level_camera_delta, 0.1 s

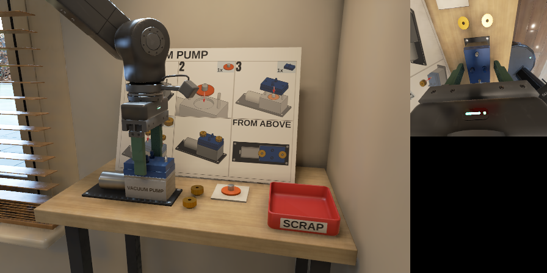R -110 200 562, 0 100 0, -23 0 -97, 70. Camera 273, 0 26 97, 100 0 0

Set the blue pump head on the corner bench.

R500504500500500500500
